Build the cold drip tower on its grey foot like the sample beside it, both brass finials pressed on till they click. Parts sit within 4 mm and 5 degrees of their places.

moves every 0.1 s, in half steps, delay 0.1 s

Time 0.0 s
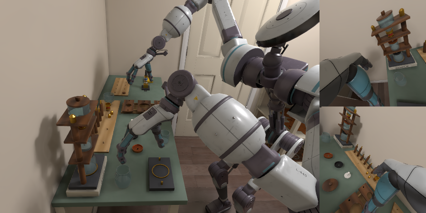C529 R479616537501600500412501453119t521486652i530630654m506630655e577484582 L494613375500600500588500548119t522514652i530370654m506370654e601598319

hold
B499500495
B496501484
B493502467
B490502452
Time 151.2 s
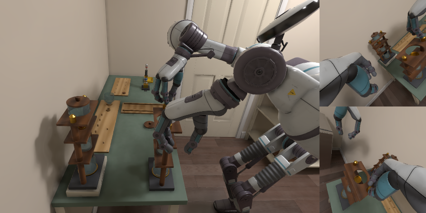C529 R514587422499600502422500438007t522545653i534568655m509577654e532550552 L518583347500600498598500482025t521465653i534419655m508419654e642570302

R500504500t500504500
R500508500t500504500i500499500
R500514500
R498522498t500503498i499497499m500497499
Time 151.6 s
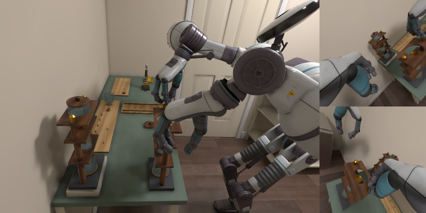C529 R513589422499600502422500438001t522549653i534565655m509577654e532551553 L518583347500600498598500482025t521465653i534419655m508419654e642570302

R498528498t500508497i499495498m500495498
R498530498t500504498i499496499m500497499
R498534500i500498500
R496534499
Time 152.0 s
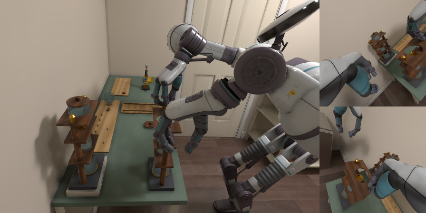C529 R513591421498600501422499438000t521550652i533563654m509577654e531553552 L519583347500600498598500482025t521465653i534419655m508419654e642570302

R496528499
R498510500i499498499
R500492500e502488498
R500482502e504482502
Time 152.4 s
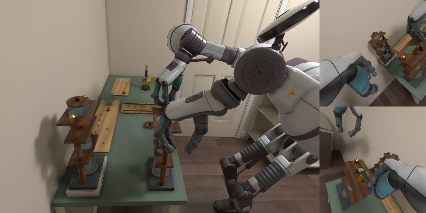C529 R514591422499600501422500438000t521550652i534563654m509577654e531553552 L519583347500600498598500482025t521465653i534419655m508419654e642570302

R500474502t501503499i500499499
R502478502t500501500i500499500m500499500
Rt500499500i500501500m500501500
R500504500
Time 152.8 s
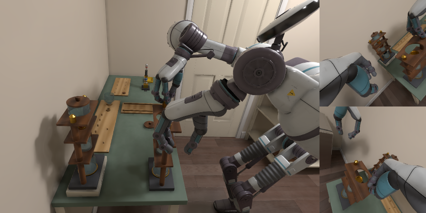C529 R514588422499600502422501438000t521550652i534563655m509577655e532550552 L518583347500600498598500482025t521465653i534419655m508419654e642570302

R498514500t500498500i500502500m500502500
R500524500t500493501i501509501m500505500
R500528500t501498501i500501500m500498500
R500522500t501503501i500498500m500495500
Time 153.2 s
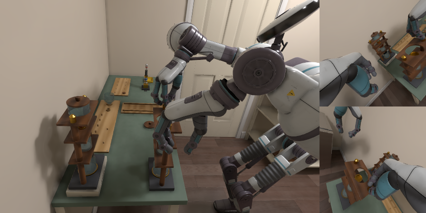C529 R514591422499600502422500438008t521545653i534568655m509580654e532552553 L518583347500600498598500482025t521465653i534419655m508419654e642570302

R500512500t500499500
R500506500t500504498i499499499m500499499
Rt500510497i499498499m500498498
Rt501514496i499497499m500496498
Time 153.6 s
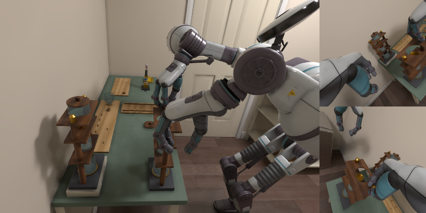C529 R514593422499600502422500438007t521544653i534566654m509578655e531553553 L518583347500600498598500482025t521465653i534419655m508419654e642570302

hold
R500498500i499495498m499493497
R500494500i499496498m499492497
R500492500
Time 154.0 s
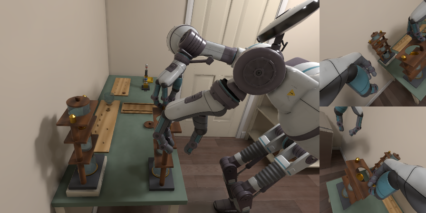C529 R514593422499600502422500438004t522547653i534564654m509579655e531553553 L518583347500600498598500482025t521465653i534419655m508419654e642570302

hold
R500496500t500510497i499499500
hold
hold
hold
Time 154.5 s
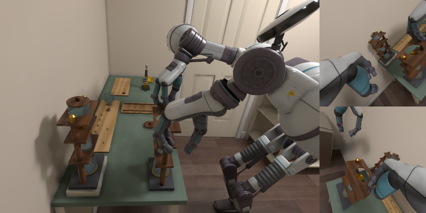C529 R514592422499600502422500438004t521548653i533565654m508579655e531553553 L518583347500600498598500482025t521465653i534419655m508419654e642570302

hold
R500504502
R500508502t500507498m500494498
R500508500t500502499i500499499m500498499
R500504500t500499500i500501500m500501500
R500504500
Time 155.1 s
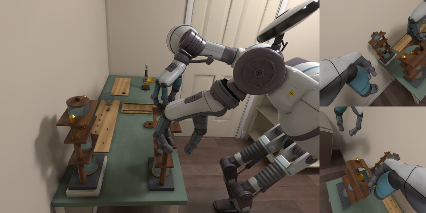C529 R514593422499600502422500438004t521547653i533564654m508580655e531553553 L518583347500600498598500482025t521465653i534419655m508419654e642570302

Ri500502500m500501500
Rt500499500i500502500m500501500
Rt500497500i500504501m500503500
Rt500491500i500511501m500506500
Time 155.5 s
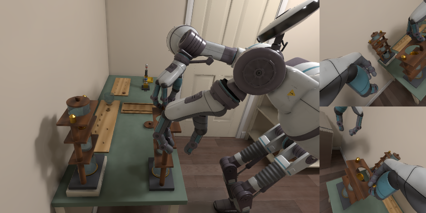C529 R514593422499600502422500438007t521546653i533566654m508582655e531554553 L518583347500600498598500482025t521465653i534419655m508419654e642570302

Rt500491500i501517500m500507499
Ri500511500m500503499
Ri500505500m501500500
Ri500499500m500498500
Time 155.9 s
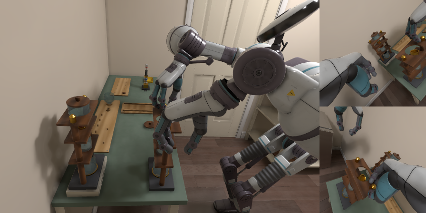C529 R514593422499600502422500438027t521537653i534581654m509588654e531554553 L518583347500600498598500482025t521465653i534419655m508419654e642570302

Rm500497500
Rt500499500m500497500
Rm500497500
R500498500m500497500
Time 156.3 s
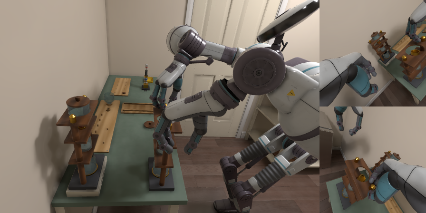C529 R514593422499600502422500438026t521536653i533580654m509585654e531554553 L518583347500600498598500482025t521465653i534419655m508419654e642570302

R500496500m500497500
R500484500m500497500
R500470500e504476499
R498452502
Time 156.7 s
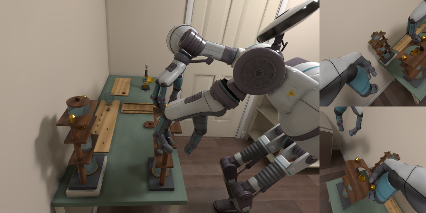C529 R514592422499600502422500438025t521535653i533580654m509581654e531553553 L518583347500600498598500482025t521465653i534419655m508419654e642570302

R495442509
R480438530500502500500
R463440552500506500500t500497500i500503500m500503500
R448456574500508500500t500494500i500507500m500506500e519484557
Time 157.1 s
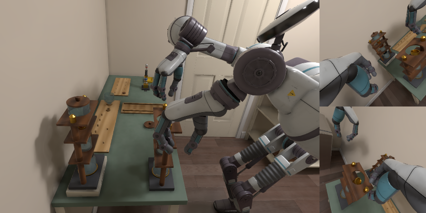C529 R512581424499600502421500438024t521535653i534580654m509581654e533547554 L518583347500600498598500482025t521465653i534419655m508419654e642570302

R441476585500508498500t500491500i500509500m500509500
R436492593500510500500t500489500i500510500m500510500
R436504593500510500500t501489500i500511500m500511500
R436512591500510500500t501489500i500511500m500511500e522518565
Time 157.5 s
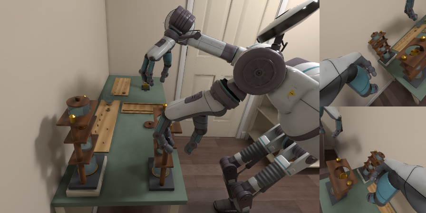C529 R500575441500600502418500443043t521526653i534590654m509590654e537547567 L518583347500600498598500482025t521465653i534419655m508419654e642570302

R436520591500510500500t500489500i500511500m500511500e524516564
R438524591500512500500t500489500i500511500m500511500
R438526589500512500500t500490500i500510500m500510500
R438530587500512500500i500506500m500506500
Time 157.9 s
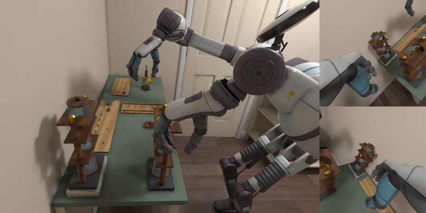C529 R487578460500600501414500449072t521512653i534604654m509604654e542551581 L518583347500600498598500482025t521465653i534419655m508419654e642570302

R438534587500512500500e524524549
R438536587500512500500e524522547
R440536587502512502500e523522543
R440538587502512502500e521522537
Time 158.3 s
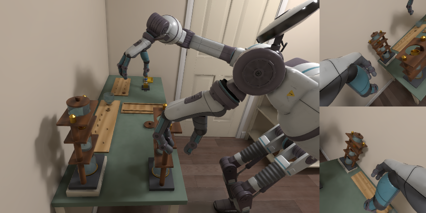C529 R474585478500600501410501457083t521506653i534610654m509610654e546557591 L518583347500600498598500482025t521465653i534419655m508419654e642570302

R440544587500512500500e521528537
R441542583498514500500e520526533
R443548583500514500500e519524529
R441544583500512502500
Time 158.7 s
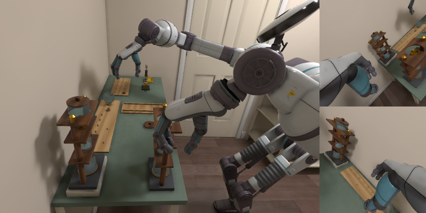C529 R462594496501600501406501465084t521506653i534610654m509610654e551562598 L518583347500600498598500482025t521465653i534419655m508419654e642570302

R443546583500512502500
R443552583500512500500
R443550581502512502500e510522515
R443552579502510502500e512518516
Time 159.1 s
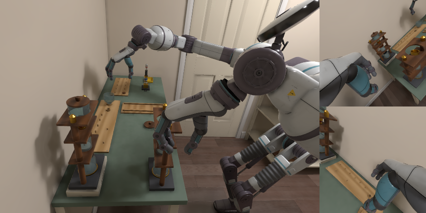C529 R450603514501600500403501474084t521506653i534610654m509610654e554568603 L518583347500600498598500482025t521465653i534419655m508419654e642569302

R445556580500510502500e510522513
R446554578500510502500e505522507
R448564578500510500500e503526504
R448566574500508500500e500526500
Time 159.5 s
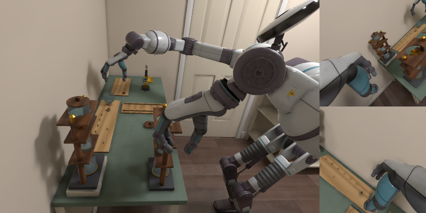C529 R439614530500600500402500481084t521506653i534610654m509610654e556572605 L518583347500600498598500482025t521465653i534419655m508419654e642570302

R449572570500508500500e500528498
R453574565500506502500
R460582557502504502500
R470576543
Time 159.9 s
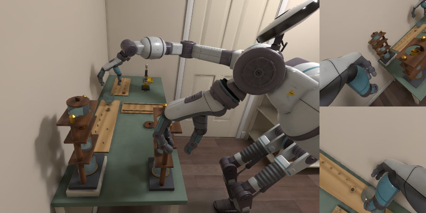C529 R428629545501600500401501486084t521506653i534610654m509610654e555578604 L518583347500600498598500482025t521465653i534419655m508419654e642570302

R481566526
R490544513
R496524503
R500510500
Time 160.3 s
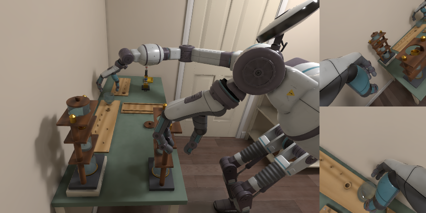C529 R424642552500600500401500487084t521506653i534610654m509610654e554584603 L518583347500600498598500482025t521465653i534419655m508419654e642570302

hold
hold
hold
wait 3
L496502518t500503500i500497500m501497500
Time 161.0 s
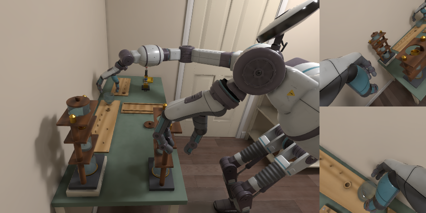C529 R424644552500600501401500487084t521506653i534610654m509610654e554585603 L518583347500600498598500482025t521465653i534419655m508419654e642570302

L491504537500498500500t500507500i500494500m501494500
L484504560500496500500t500510500i500491500m500491500
L478500576500494500500t501511500i500490500m500490500
L474494589500492500500t501511500i500489500m500489500
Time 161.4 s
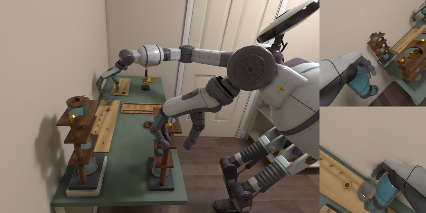C529 R424644552500600501401500487084t521506653i534610654m509610654e554585603 L517584354500600498599500484038t521471654i534413655m509413654e638571303

L473490599500492500500t500511500i500489500m500489500e424492514
L473488601500492500500t500507500m500493500
L473488601500490500500
L471490601502490500500
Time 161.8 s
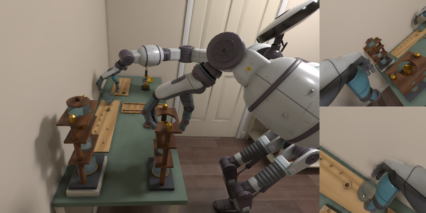C529 R424644552500600501401500487084t521506653i534610654m509610654e554585603 L511582373500600498599500489064t521484654i534400655m509400654e622569306

L471492601500492500500e409486535
L473502599500492500500
L474512595500492500500
L478534580500494500500
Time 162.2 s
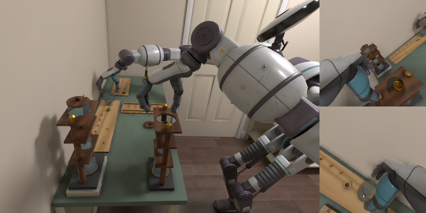C529 R423643552499600501401500487084t521506653i534610654m509610654e554584603 L506581394500600498600500496066t521485654i534399655m509399654e603567313

L482544562500496500500
L491546535e478510511
L496534516
L499518504
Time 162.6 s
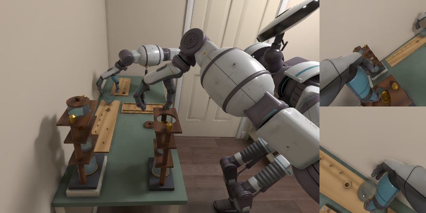C529 R423644552500600501401500487084t521506653i534610654m509610654e554585603 L502589408501600498600499500066t521485654i534399655m509399654e592569319

L500506502
hold
L500502498
hold
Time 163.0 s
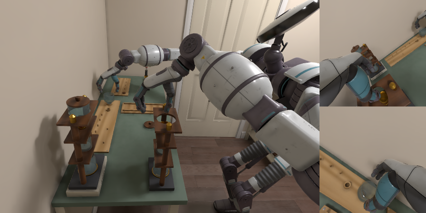C529 R424644552500600501401500487084t521506653i534610654m509610654e554585603 L502591408500600499600500500066t521485654i534399655m509399654e592570319

hold
hold
L500516500
L500532498
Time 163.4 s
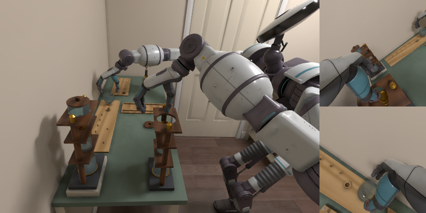C529 R424644552500600501401500487084t521506653i534610654m509610654e554585603 L502591408500600499600500500066t521485654i534399655m509399654e593570319

L500544498
L500544498
L500540498
L500530498
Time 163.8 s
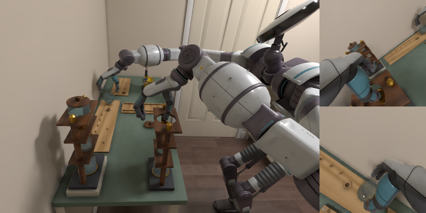C529 R424644552500600501401500487084t521506653i534610654m509610654e554585603 L502600408500600499600500500066t521485654i534399655m509399654e594574318

L502518496
L503510492
L505504489
L505502489
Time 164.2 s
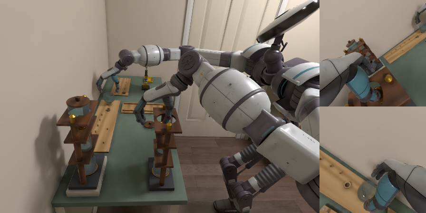C529 R424644552500600501401500487084t521506653i534610654m509610654e554585603 L502604407500600499600500500066t521485654i534399655m509399654e596576317

L505500491
L505500493
L503500492e513492492
L503500492
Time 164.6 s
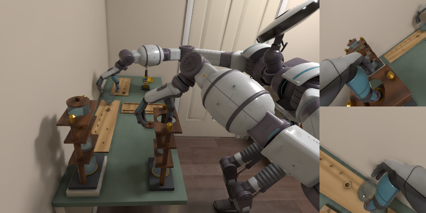C529 R424644552500600501401500487084t521506653i534610654m509610654e554585603 L504604405500600499600500500066t521485654i534399655m509399654e598576316

L503500494
L502502496
hold
hold
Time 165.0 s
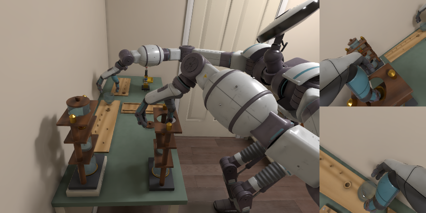C529 R424644552500600501401500487084t521506653i534610654m509610654e554585603 L504604403500600499600500500066t521485654i534399655m509399654e599575315

hold
R500516500
R500532500498502500500e498508498
R500540500e498508498
R498530500t500504500i500498500m500498500
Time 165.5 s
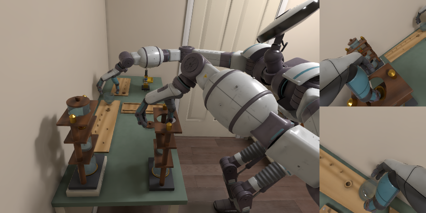C529 R424648552500600500401500488084t521506653i534610654m509610654e554586603 L504604403500600499600500500066t521485654i534399655m509399654e599575315

R500522500t500507500i500494500m500495500
R500514500t500507500m500495500
R500508500t500505500i500495500m500495500
Rt500505500i500495500m500495500
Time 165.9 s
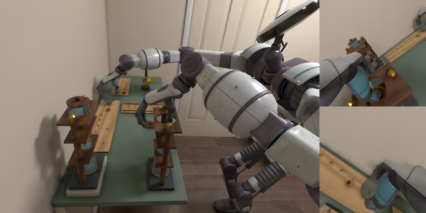C529 R423652552500600500401500488072t522513653i534605654m509606654e554587602 L504604403500600499600500500066t521485654i534399655m509399654e599575315

Ri500495500m500495500
Rt500499500i500495500m501500500
Rt500503500i500499500m500499500
Rt500508500i500498500m500497500
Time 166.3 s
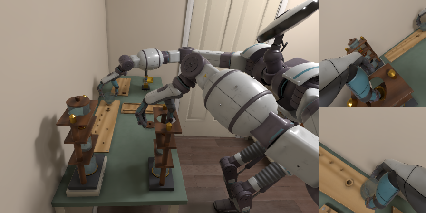C529 R423652552500600500401500488068t521513653i534601655m509603654e554588602 L504604403500600499600500500066t521485654i534399655m509399654e599575315

Rt501513499i499496500m500495499
Rm500495499
Rt501512499i499493500m500493499
R500492500 L500490500
R502484500 L500478500
